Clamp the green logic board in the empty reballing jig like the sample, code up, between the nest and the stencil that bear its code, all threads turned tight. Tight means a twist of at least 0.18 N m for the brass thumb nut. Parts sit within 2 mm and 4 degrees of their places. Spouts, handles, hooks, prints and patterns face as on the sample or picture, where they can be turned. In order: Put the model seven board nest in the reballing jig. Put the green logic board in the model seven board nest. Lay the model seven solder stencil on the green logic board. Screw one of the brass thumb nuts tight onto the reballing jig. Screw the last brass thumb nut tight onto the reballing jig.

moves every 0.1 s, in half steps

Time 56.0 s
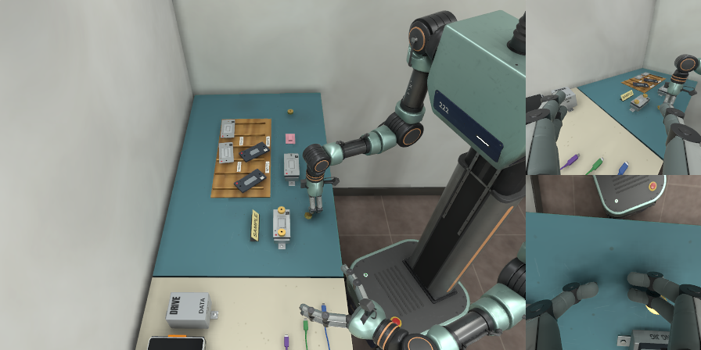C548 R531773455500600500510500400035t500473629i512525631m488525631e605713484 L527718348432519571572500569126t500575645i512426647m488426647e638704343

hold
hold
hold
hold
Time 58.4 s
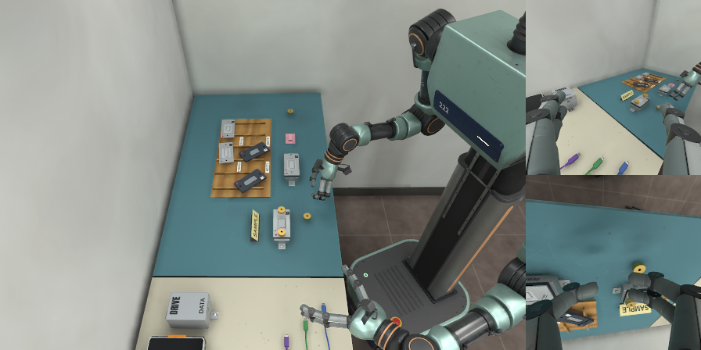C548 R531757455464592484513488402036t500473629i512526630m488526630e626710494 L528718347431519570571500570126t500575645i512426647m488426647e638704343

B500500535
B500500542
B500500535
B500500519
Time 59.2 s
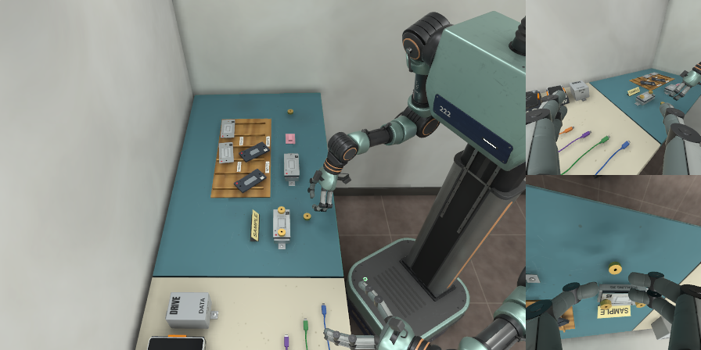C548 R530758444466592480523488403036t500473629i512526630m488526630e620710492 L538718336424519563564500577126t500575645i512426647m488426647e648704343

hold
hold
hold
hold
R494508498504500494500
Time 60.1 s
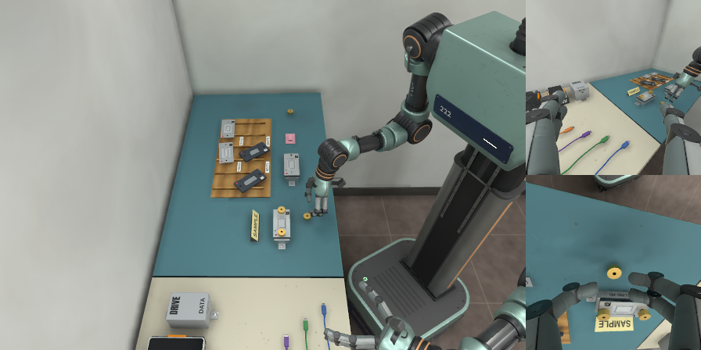C548 R527762441479597488522492403036t500473629i512526630m488526630e610713485 L538718336424519563564500577126t500575645i512426647m488426647e648704343

R480532486519500468500
R486534490515500474500
R492534494512500480500
R498532500506500488500
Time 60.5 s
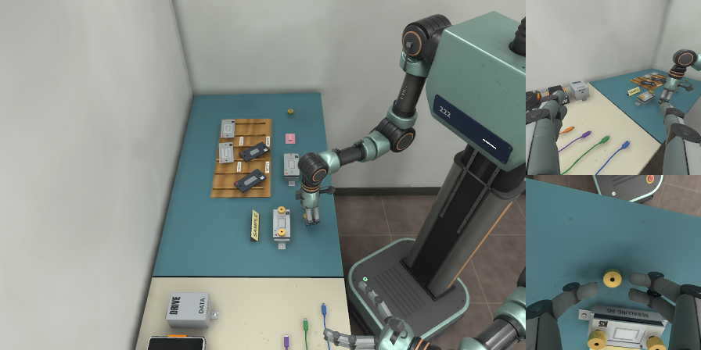C548 R524769439498600499521499402036t500473629i512526630m488526630e596713478 L538718336424519563564500577126t500575645i512426647m488426647e649704343

R500526500
R502516502
hold
hold
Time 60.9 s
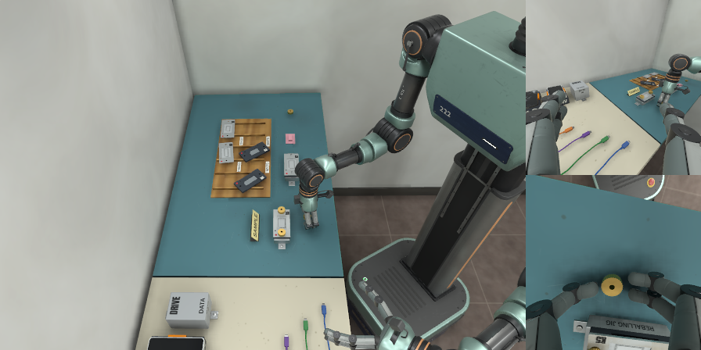C548 R524773439500600500521500402036t500473629i512526630m488526630e594712477 L538718336424519563564500577126t500575645i512426647m488426647e649704343

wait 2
Rt500509500i500492500m500492500
Rt500512500i500488500m500488500
Rt500511500i500488500m500488500
Rt500499500i500500499m500500499
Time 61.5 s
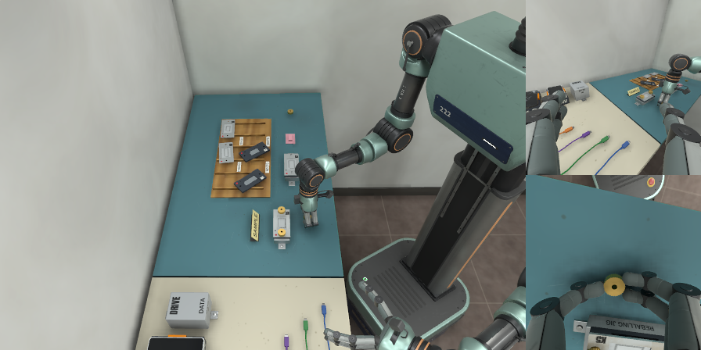C548 R524773439500600500521499402019t500482630i512518631m488517631e594712477 L538718336424519563564500577126t500575645i512426647m488426647e649704343

Rt500498498i500499498m500501499
Rt500501497i500497497m500500498
Rt500503497m500497498
Rt500506498i500494499m500495499
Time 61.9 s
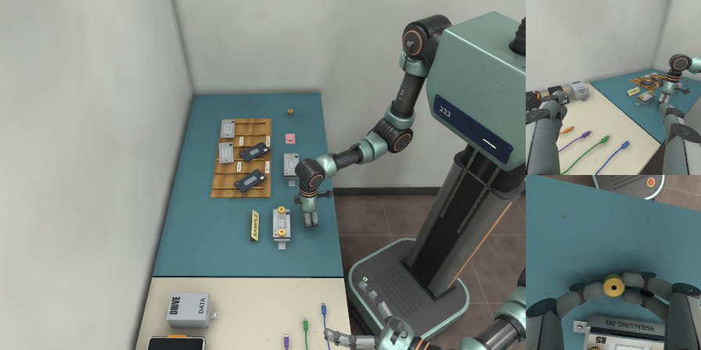C548 R524773439500600500521500402020t500481628i512518630m488517629e594712477 L538718336424519563564500577126t500575645i512426647m488426647e649704343

Rm500495499
Ri500494498
Rt500504499m500497499
R500490502i500495498
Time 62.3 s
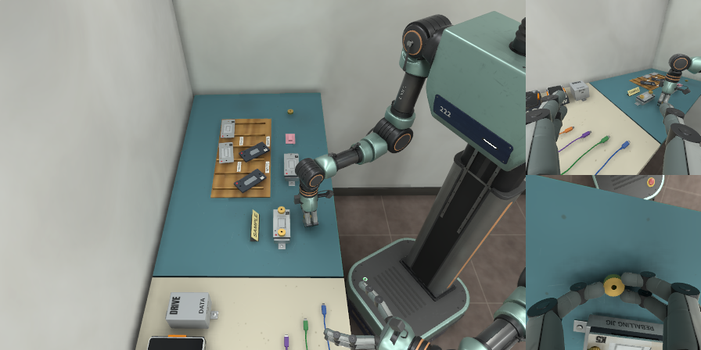C548 R524773439500600500521499402018t500481629i512517630m488515629e594712477 L538718336424518563564500577126t500575645i512426647m488426647e649704343

R500476502
R500456506500490504500
R498442516496474510500
R497440528494458516500
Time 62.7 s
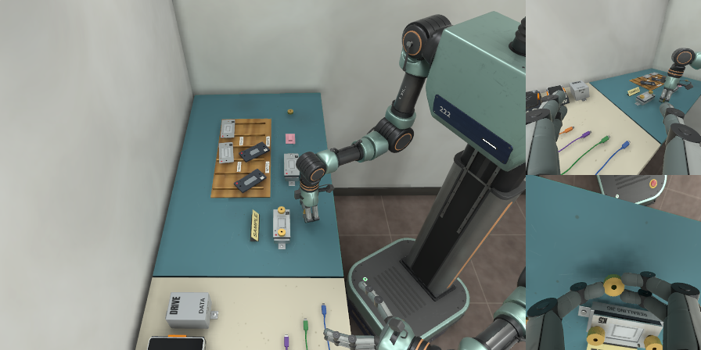C548 R524766440497600499529499404018t500481629i512517631m488515629e596713479 L538718336424518563564500577126t500575645i512426647m488426647e649704343

R495450544496444520500i500494497
R493462554499436522500t500505498m500496499
R489472560503432522500t500506498i500493497
R488482564508430518500t500506497m500495498
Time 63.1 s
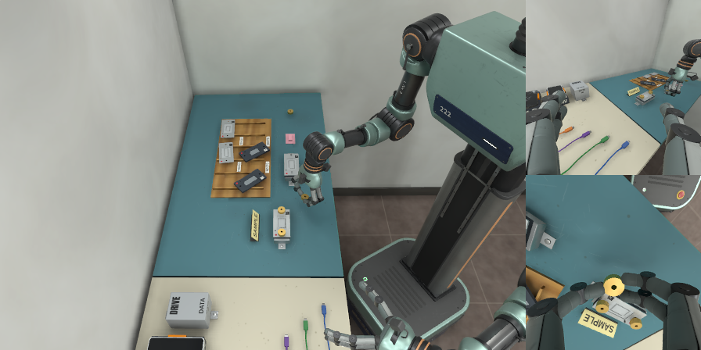C548 R522757450484598493566506425018t500481629i512517631m488515630e599712494 L538718336424518563564500577126t500575645i512426647m488426647e649704343

R486488564514432512500t500507497i500492496
R486492566516432508500m500494497
R486496568518430506500t500506498i500492497m500495498
R486498568518430500500t500505498i500493497m500496498
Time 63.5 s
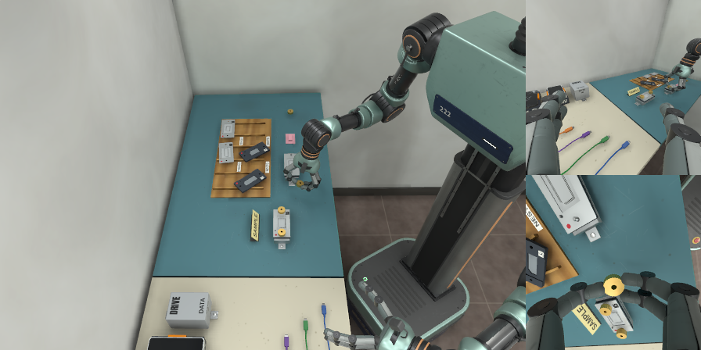C548 R519756464480598495593517467018t500481629i512517631m488515630e595708512 L538718336424519563564500577126t500575645i512426647m488426647e648704343

R486498566518432492500
R484498564516434486500
R483498562514434482500t500505498
R485502558510442480500
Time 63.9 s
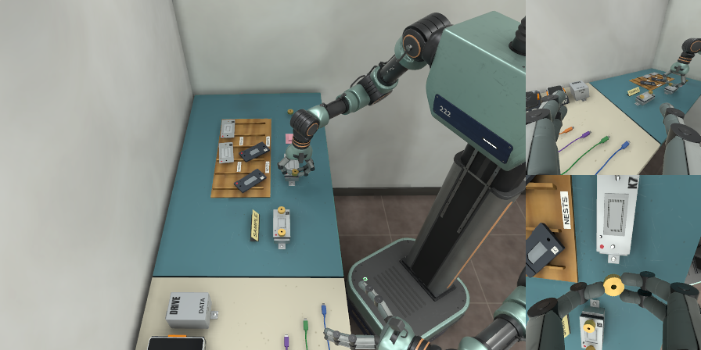C548 R515756477490600499598510515018t500481629i512517631m488515630e585700525 L538718336424519563564500577126t500575645i512426647m488426647e648704343

R487510556506452482500
R491516544502468488500
R497520526500484494500
R500520508
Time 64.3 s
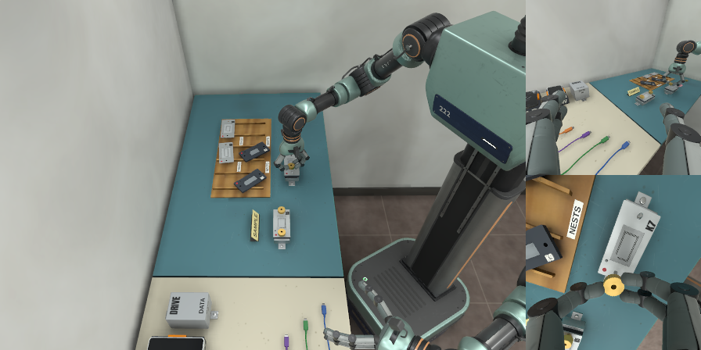C548 R513759486500600500592500539018t500481629i512517631m488515630e580695529 L538718336424519563564500577126t500575645i512426647m488426647e648704343

R502520502
R502514500500500502500
hold
R502500500
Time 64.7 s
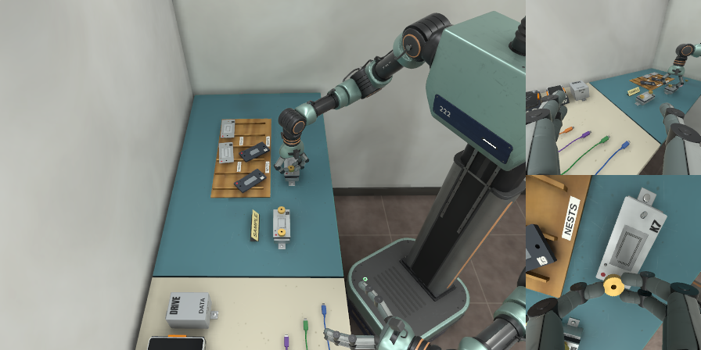C548 R513762486500600500592500539018t500481629i512517631m488515630e581697528 L538718336424519563564500577126t500575645i512426647m488426647e648704343

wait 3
R502498500
hold
hold
R506500502500498500500
R508504500
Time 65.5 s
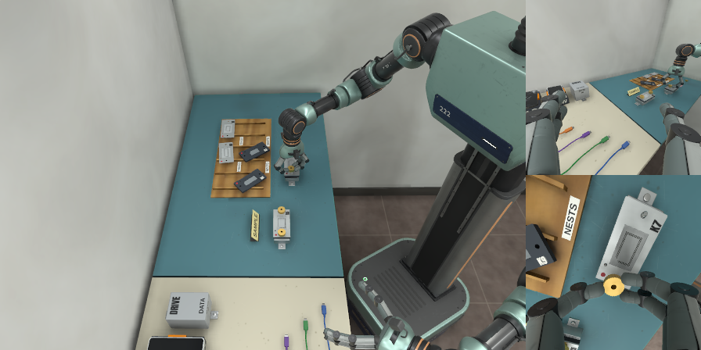C548 R514763486500600500592500539018t500481629i512517631m488515630e581697528 L538718336424519563564500577126t500575645i512426647m488426647e648704343

R508506500500498500500
R504508500
R502508500
R502508500
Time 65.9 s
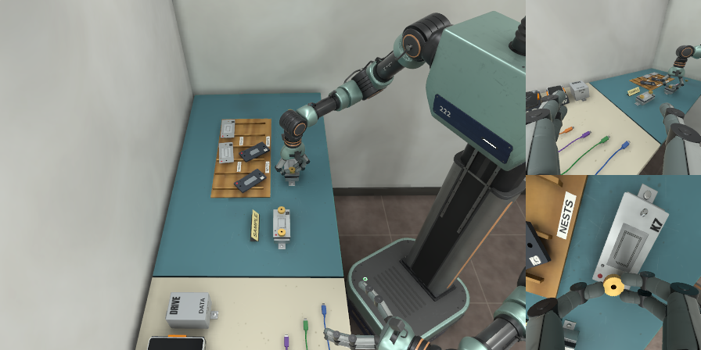C548 R514765486500600500592500540018t500481630i512517630m488515629e582698527 L538718336424519563564500577126t500575645i512426647m488426647e648704343

hold
R502504500t500506498i500493497m500496499
Rt500508497i500492497m500495498
hold
R502504500500504500500t500510496i500491496m500494498
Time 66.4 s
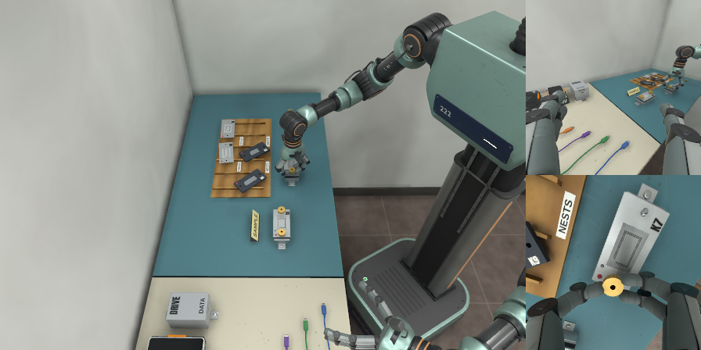C548 R514765486500600500591500540018t500481630i512517630m488514629e582698527 L538718336424519563564500577126t500575645i512426647m488426647e648704343

R502504500500520500500t500516491i500486493m500489495
R500504500500542500500t500520488i500482490m500486492
R500504500500574500500m500485492
R500504500500600502500
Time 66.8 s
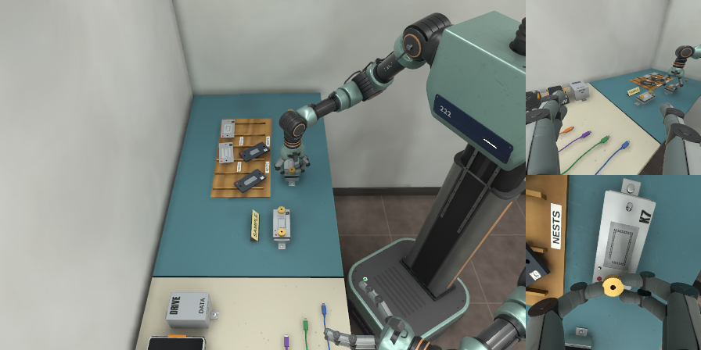C548 R514765486501600500599499514017t500481629i512517630m488514629e582698526 L538718336424518563564500577126t500575645i512426647m488426647e648704343

R498504502500616502500
R498502502500616502500
R498502502500618500500
R498502502500618502500
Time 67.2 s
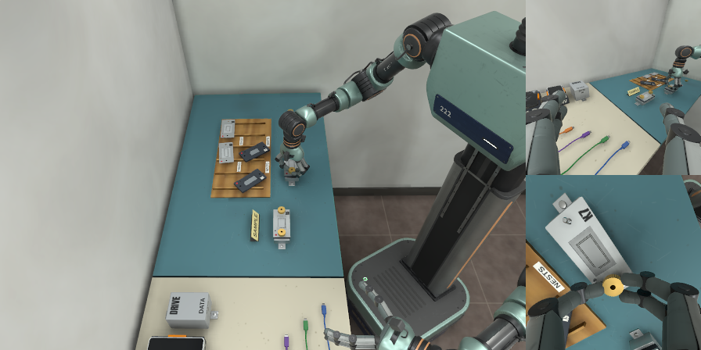C548 R514765486501600500578499438017t500481629i512517630m488514629e582698526 L538718336424518563564500577126t500575645i512426647m488426647e648704343

R498502504500620502500
R500502504502618502500
R500502504502620500500
R500502504502618500500
